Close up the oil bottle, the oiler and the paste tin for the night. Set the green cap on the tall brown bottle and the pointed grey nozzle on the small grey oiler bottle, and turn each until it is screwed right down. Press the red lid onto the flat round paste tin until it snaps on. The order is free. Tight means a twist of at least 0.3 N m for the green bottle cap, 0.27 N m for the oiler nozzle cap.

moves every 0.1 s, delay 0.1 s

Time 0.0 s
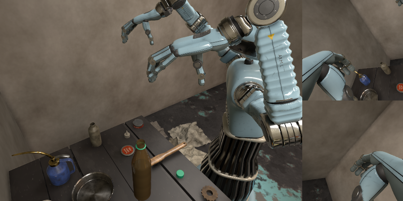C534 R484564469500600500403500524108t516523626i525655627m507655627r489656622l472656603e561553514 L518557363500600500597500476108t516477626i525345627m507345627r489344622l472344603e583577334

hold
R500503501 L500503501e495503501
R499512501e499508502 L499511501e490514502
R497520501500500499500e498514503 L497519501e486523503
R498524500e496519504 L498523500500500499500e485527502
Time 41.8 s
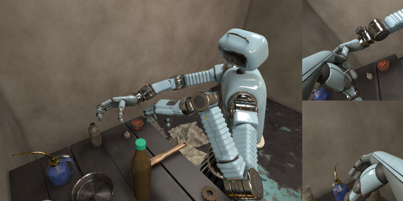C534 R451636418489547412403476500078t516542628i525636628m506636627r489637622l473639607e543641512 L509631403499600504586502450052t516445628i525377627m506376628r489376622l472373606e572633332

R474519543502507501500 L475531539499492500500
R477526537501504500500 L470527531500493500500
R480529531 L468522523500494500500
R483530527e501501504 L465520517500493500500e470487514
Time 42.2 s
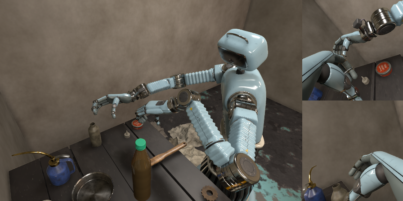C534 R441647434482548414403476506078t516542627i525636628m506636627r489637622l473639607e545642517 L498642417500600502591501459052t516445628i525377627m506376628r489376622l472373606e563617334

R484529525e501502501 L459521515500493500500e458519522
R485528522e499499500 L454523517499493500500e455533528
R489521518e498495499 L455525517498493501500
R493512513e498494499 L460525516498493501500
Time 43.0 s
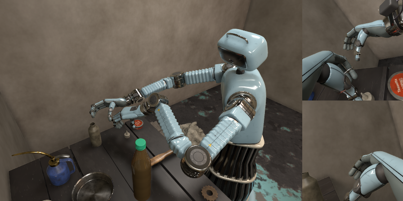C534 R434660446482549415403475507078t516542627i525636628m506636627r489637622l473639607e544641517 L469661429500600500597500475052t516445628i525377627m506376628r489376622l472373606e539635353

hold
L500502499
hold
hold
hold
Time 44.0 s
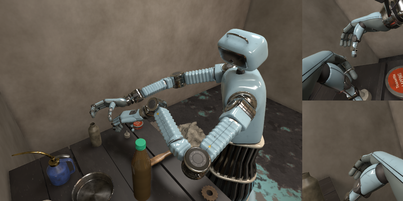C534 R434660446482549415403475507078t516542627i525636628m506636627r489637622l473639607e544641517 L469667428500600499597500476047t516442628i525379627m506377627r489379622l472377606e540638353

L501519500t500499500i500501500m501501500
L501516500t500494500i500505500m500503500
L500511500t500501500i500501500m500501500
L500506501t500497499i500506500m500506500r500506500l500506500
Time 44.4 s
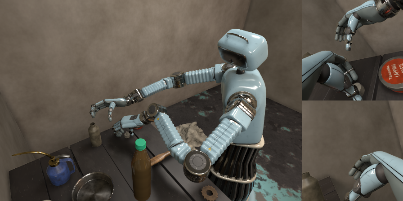C534 R434660446482549415403475507078t516542627i525636628m506636627r489637622l473639607e544641517 L469674428500600500597500476040t516438628i525383627m506380627r489379622l472377606e542642353

L500503500t500492501i500510500m500512500r500512500l500512500
Lt500491499i500510500m500512500r500512500l500512500
L501500500i500505500m500505500r500505500l500505500
Lt500497500i500500499r500505500l500505500
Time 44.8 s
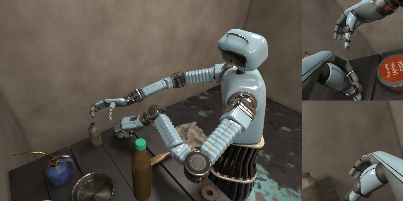C534 R434660446482549415403475507078t516542627i525636628m506636627r489637622l473639607e544641517 L469675428500600500597500476025t516432628i525391628m506390628r489391622l472389606e542642353

Lt500493499i500502499m500500499
Lt501489498i499506499m500503499
Lt501490497i499507499m500504499
Li499507499
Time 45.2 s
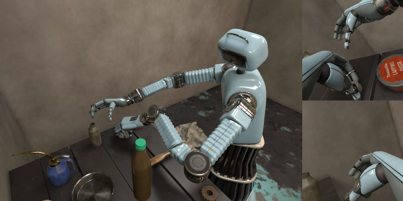C534 R434660446482549415403475507078t516542627i525636628m506636627r489637622l473639607e544641517 L469675428500600500597500476022t516428628i525390627m506389627r489394623l472392606e542642353

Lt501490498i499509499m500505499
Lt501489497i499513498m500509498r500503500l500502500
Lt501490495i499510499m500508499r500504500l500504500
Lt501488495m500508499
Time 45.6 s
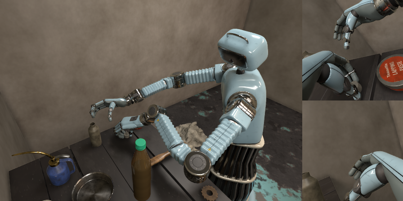C534 R434660446482549415403475507078t516542627i525636628m506636627r489637622l473639607e544641517 L469675428500600500597500476021t516429628i525392627m506390627r489397623l472394606e542642353

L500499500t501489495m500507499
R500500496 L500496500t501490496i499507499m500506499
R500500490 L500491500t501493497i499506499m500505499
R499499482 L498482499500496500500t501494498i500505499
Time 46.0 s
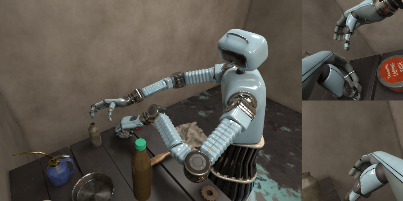C534 R434660443482549415403475506078t516542627i525636628m506636627r489637622l473639607e544641516 L469673428500600500597500476022t516429627i525392628m506390628r489398623l473396606e541642353

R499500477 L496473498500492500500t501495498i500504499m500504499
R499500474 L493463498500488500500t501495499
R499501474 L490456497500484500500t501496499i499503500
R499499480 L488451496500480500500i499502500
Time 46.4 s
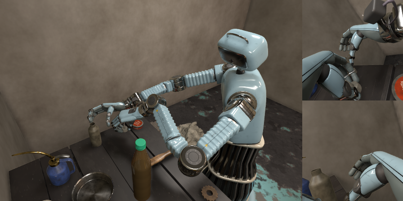C534 R433660433482549415403475506078t516542627i525636628m506636627r489637622l473639607e542642506 L466658427500600500600500494022t516430627i525393627m506390627r489398623l473396606e534637359

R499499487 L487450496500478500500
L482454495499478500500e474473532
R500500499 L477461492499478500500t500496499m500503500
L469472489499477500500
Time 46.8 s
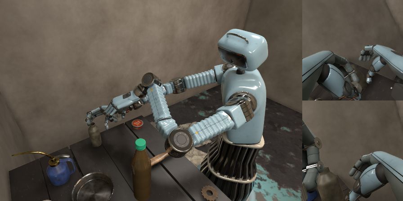C534 R433660429482549415403475507078t516542627i525636628m506636627r489637622l473639607e542643503 L458639425501600500596499526022t516430627i525392628m506390627r489398623l473396606e524626373

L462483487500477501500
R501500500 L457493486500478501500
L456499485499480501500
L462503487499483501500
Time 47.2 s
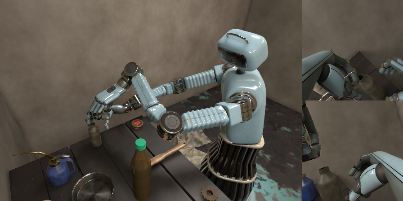C534 R433660429482549415403475507078t516542627i525636628m506636627r489637622l473639607e542643503 L440635419502600500583498556023t516430627i525392628m506390628r489398623l473396606e517619388

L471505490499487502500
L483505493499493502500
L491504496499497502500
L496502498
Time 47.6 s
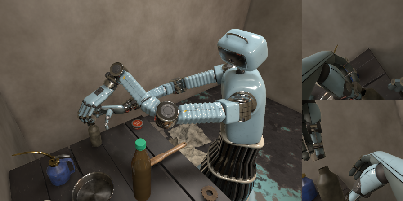C534 R433660429482549415403475507078t516542627i525636628m506636627r489637622l473639607e542643503 L431636416501600500575500567023t516430627i525392628m506390628r489398623l473396606e516617397

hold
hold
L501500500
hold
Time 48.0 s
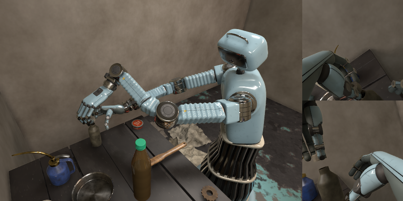C534 R433660429482549415403475507078t516542627i525636628m506636627r489637622l473639607e542643503 L431637416500600500575500567023t516430627i525392628m506390628r489398623l473396606e516617396

R500500497
R500501492
R500502485
R499503481
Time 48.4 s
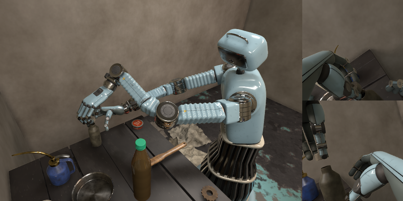C534 R433661426482549415403475507078t516542627i525636628m506636627r489637622l473639607e542643499 L431637416500600500575500567023t516430627i525392628m506390628r489398623l473396606e516618396

R500504477
R500504476
R501503480
R501502485t500506500i500495500m500494500r500494500l500495500
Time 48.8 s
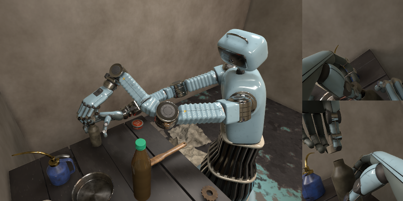C534 R432663417482549414403475506078t516542627i525636628m506636627r489637622l473639607e542642490 L431637415500600499575500567023t516430627i525392628m506390628r489398623l473396606e516618396

R501502490t500512500i500488500m500488500r500488500l500489500
R501501493t500512500m500488500r500488500l500489500
Rt500512500i500488500m500488500r500488500l500489499
Rt500512499i500488500m500488500r500488500l500489499
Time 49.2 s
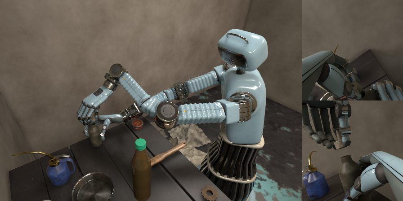C534 R433663413482549415403475506055t516553628i525625628m506625627r489625622l473628607e543641484 L431637416500600500575500567023t516430627i525392628m506390628r489398623l473396606e516618396

Rt500502500i500499500m500500499r500497500l500496500
Rt500505500i500498500m500500499r500499500
Rt500510500i499495499m500498499
Rt500511499i499493499m500495499r500498500
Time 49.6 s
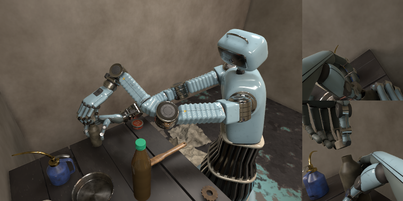C534 R433663413482549415403475507050t516557628i525623628m507625627r489621622l473623606e543641484 L431637416500600500575500567023t516430627i525392628m506390628r489398623l473396606e516618396

Rt500512499i499491499m500493499l500498500
Ri500490499
hold
Rr500497500
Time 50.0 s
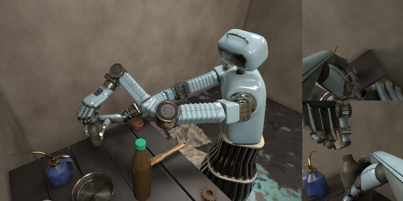C534 R433663413482549415403475507048t516559628i525623627m507625627r489621622l473621606e543641484 L431637416500600500575500567023t516430627i525392628m506390628r489398623l473396606e516618396

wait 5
L500501500
L499503501499501501500
L499506502499503501500
L499508502499503502500
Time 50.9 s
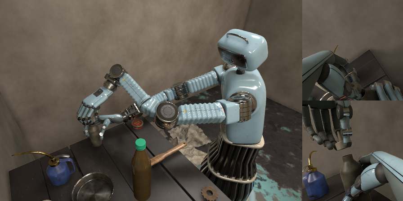C534 R433663413482549415403475507048t516559628i525623627m507625627r489621622l473621606e543641484 L431638416499600499576502565023t516430627i525392628m506390628r489398623l473396606e516619396

L499507501499499502500
L500506501499494501500
L500505501500490500500
L500504501500488500500
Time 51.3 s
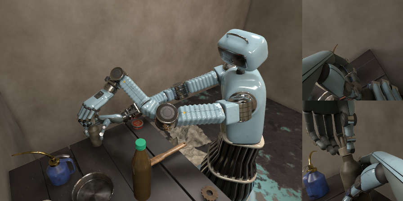C534 R433663413482549415403475507048t516559628i525623627m507625627r489621622l473621606e543641484 L430641416498600498571503570023t516430627i525392628m506390628r489398623l473396606e515620399

L500503500500487499500
L500503500500487499500
L500504500501487500500
L500504500501487500500
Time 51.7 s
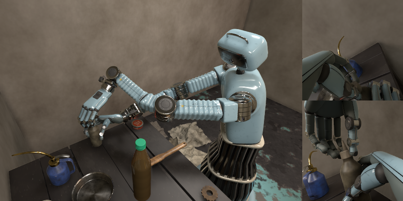C534 R433663413482549415403475507048t516559628i525623627m507625627r489621622l473621606e543641484 L430643416499600498556502583023t516430627i525392628m506390628r489398623l473396606e515617410

L500503500501490499500
L501502500501493499500
L501501500501496500500
hold
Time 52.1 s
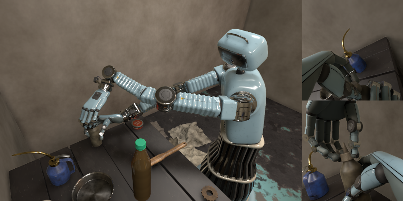C534 R433663413482549415403475507048t516559628i525623627m507625627r489621622l473621606e543641484 L430644416501600500546500589023t516430627i525393628m506390628r489398623l473396606e516613419

hold
L500501501500509500500
L500501501500518500500
L500501498500526500500e500520442
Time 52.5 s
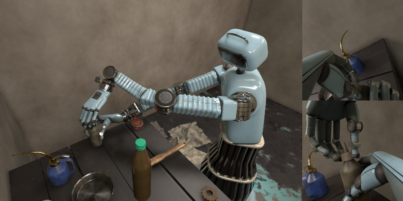C534 R433663413482549415403475507048t516559628i525623627m507625627r489621622l473621606e543641484 L430644416500600499556501583022t516430627i525393628m506390627r489398623l473396606e515617410

L501501500501535500500
L502501500501542499500
L502501499501546499500
L502501500500549500500
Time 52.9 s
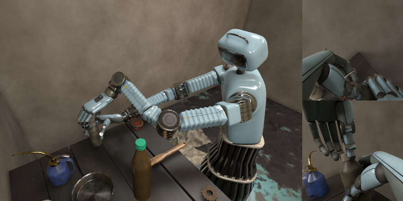C534 R433663413482549415403476507048t516560628i525623627m507625627r489621622l473621606e543641484 L430644416500600499593500537022t516430628i525393628m506391627r489398623l473396606e519624383

L503502500500550500500
L503502500501549499500
L502501499501548500500
L501501499501546500500
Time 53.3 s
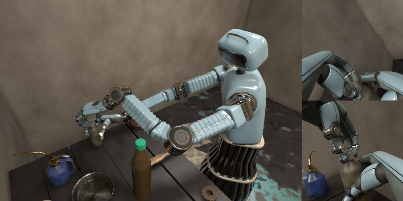C534 R433663413482549415403475507048t516559628i525623627m507625627r489621622l473621606e543641484 L431645416501600499594499465022t516430627i525393628m506390628r489398623l473396606e526626368

L501501499501538500500
L501501500501528501500t500497499i500501500m500502500
L501501500501515501500t500499500m500501500
L500500500500505500500t500501500i500499500m500499500r500499500l500499500
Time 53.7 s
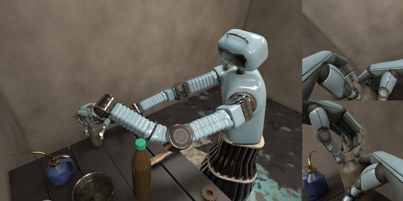C534 R433663413482549415403475507048t516559628i525623627m507625627r489621622l473621606e543641484 L431645416499600500571500430023t516431628i525393628m506390628r489398623l473396606e524625372

Lt500503501i500496500m500496500r500496500l500496500
Lt500505500i500494500m500494500r500493500l500493500
Lt500511499i500491500m500491500r500487500l500487500
L501500500t501504499i500495500m500497500r500489500l500488500
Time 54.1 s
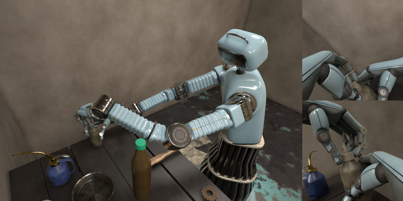C534 R433663413482549415403475507048t516559628i525623627m507625627r489621622l473621606e543641484 L431645416500600500571500429034t516436628i525387628m506384628r489391623l473389606e523624373

Lt500506500
Lt500497499
Lt500497498
Rt502509499i498490499
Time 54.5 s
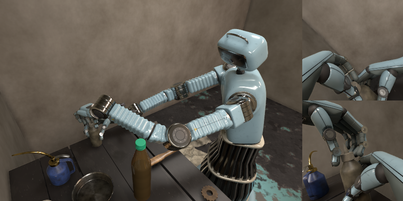C534 R433663413482549415403475507048t516559628i525623627m507625627r489621622l473621606e543641484 L431645416500600500571500429039t516439628i525384628m506384628r489384623l473381606e523625372

Lt500499499
L500499500500498500500
L500499500500488500500
L500500501500476500500
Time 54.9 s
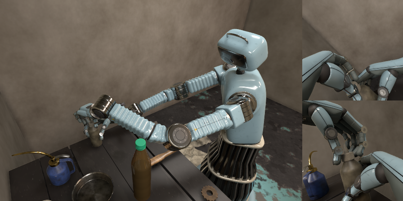C534 R433663413482549415403475507048t517559628i524623627m507624627r489621622l473621606e543641484 L431645416500600500576500435038t516438627i525384628m506384628r489384623l473381606e524625371

L501500501500464500500e507508489
L500500502500455500500
L499499502500451500500
L499498501500451501500
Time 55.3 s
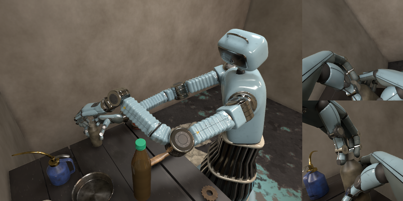C534 R433663413482549415403475507048t517559628i524623627m507624627r489621622l473621606e543640483 L431645416501600500600499492037t516438627i525384628m506384628r489384623l473381606e525627371

L499498501500451501500
Rt499510499 L499498501500452500500e479487554
L499498501499454499500
L499498500499456499500
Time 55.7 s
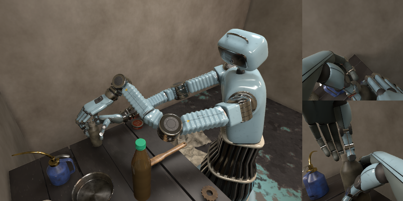C534 R433663413482549415403475507048t517559628i524623627m507624627r489621622l473621606e543640483 L430645416500600501580499559037t516438627i525384628m506384628r489384623l473381606e517623392

L500500501499464499500
L501499501499473500500
L502499500499481500500t500495500i500505500m500505500r500505500l500505500
L502499500499490500500
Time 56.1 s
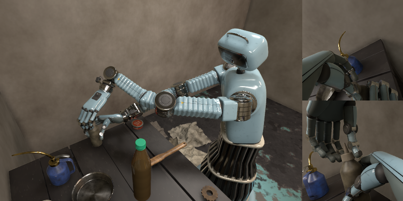C534 R433663413482549415403475507048t516559628i524623627m507624627r489621622l473621606e543640483 L430644416500600501548499588036t516437627i525385628m506384628r489385623l473381606e516613417

Li500505500m500505500r500505500
Lt500497500i500505499m500505499r500505500l500505500
Lt500496500
Lt500494501i500501500m500501500r500505500l500505500
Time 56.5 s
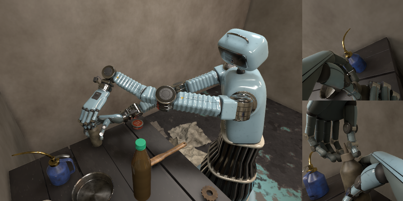C534 R433663413482549415403475507048t516559628i524623627m507624627r489621622l473621606e543640483 L430644416500600500546500589026t516432627i525391627m506390627r489391623l473388606e516612419

L501500500t500492499i499502500m500501500
Lt500491497i499504499m500502499
L500500500500503499500t500493497m500503499l500501500
L500500501500511500500t501493499m500504499l500501500
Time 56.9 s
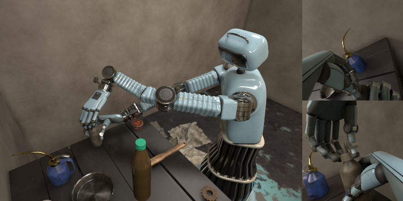C534 R433663413482549415403475507048t516559628i524623627m507624627r489621622l473621606e543640483 L430644416500600500547500588023t516429626i525391627m506388628r489394623l473391606e516613418

L501500500500519500500m500505499
L501500498500529500500t501492500i500505500
L501500500501537500500t500492498i500506499m500506499e507518434
L502500500501543499500t500491498
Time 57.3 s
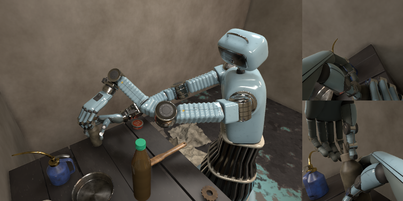C534 R433663413482549415403476507048t516559628i524623627m506624627r488621622l473621606e543640483 L430645416500600499578501562022t516428628i525392627m506389627r489394623l473391606e516622394

L502500500500547499500t500492498i499504499m500504499
L502500500501549500500t501494498
L502500500501550500500t501496499i499501500m500502500
L502500499501549500500t501497499
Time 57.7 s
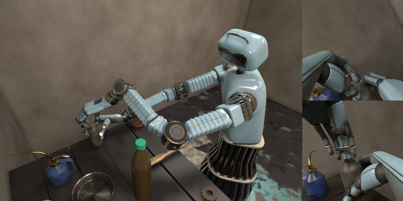C534 R433663413482549415403475507048t516559628i524623627m506624627r488621622l473621606e543640484 L431645416501600499600499495022t516429628i525392627m506389627r489394623l473391606e524626371

L501500499501548500500
L500499499501543500500t500494498i500504500m500504499
L500499499501535501500t500492498
L501499500501524501500t500496499i500502500m500502500
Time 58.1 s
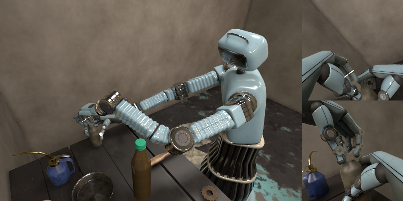C534 R433663413482549415403475507048t516559628i524623627m506624627r488621622l473621606e543641483 L431645416500600499577499437022t516429628i525392627m506389628r489394623l473391606e525625370

L501499501501511501500t501500500i499500500m500501500
L500499501t501500499i499498500m500498500r500498500l500498500
L500500500500500500500t500506499i500496500m500496500r500495500l500495500
Lt500507499i500494500m500494500r500489500l500490500
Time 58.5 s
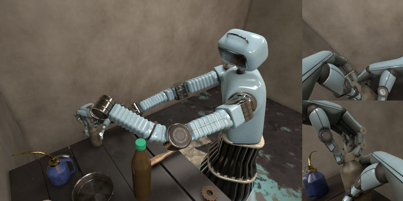C534 R433663413482549415403475507048t516559628i524623627m506624627r488621622l473621606e543641484 L431645416500600500571500429026t517430628i524389627m506387628r489393623l473390606e524624372

Lt500509499i501494500
Lt500505500i500497500m500499499
Lt500501499l500498500
Lt500498498
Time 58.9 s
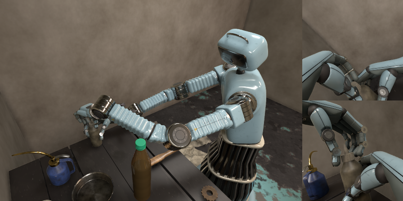C534 R433663413482549415403475507048t516559628i524623627m506624627r488621622l473621606e543641484 L431645416500600500571500429039t516439628i525384627m506383627r489384623l473381606e523624373

hold
hold
hold
L500499500500495500500
L500499500500484500500
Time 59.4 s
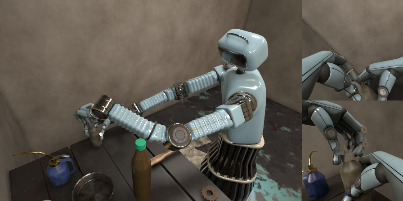C534 R433663413482549415403475507048t516559628i524623627m506624627r488621622l473621606e543641484 L431645416500600500571500430037t516438627i524384627m506384627r489383623l473381606e524625372

L500500501500472500500
Rt499509499i500490500r501497499 L500500502500461500500e505509493
L500500502500454500500
L499499502500451500500
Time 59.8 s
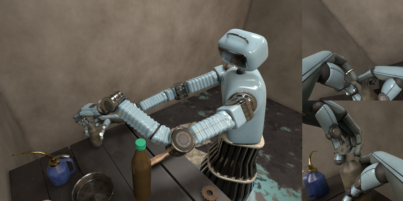C534 R433663413482549415403475506048t516559628i524623628m506624627r489621622l473621606e543640483 L431645416500600499595499470037t516438627i524384627m506384627r489383623l473381606e526628369

L499498501500451500500
L499498501500451500500e479490547
L499499501499452500500
L499499501499454500500
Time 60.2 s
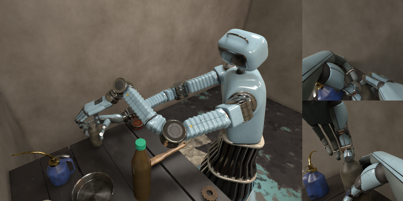C534 R433663413482549415403475507048t515559628i525623628m507624627r489621622l473621606e543641484 L430645416500600501594499534037t516438627i524384627m506384627r489383623l473381606e520626381

L500499501499458500500
L501499500499467500500
L501500500499475499500t500499500i500501500m500501500r500501500l500501500
L502500500499484499500t500492501i500511500m500512500r500511500l500511500
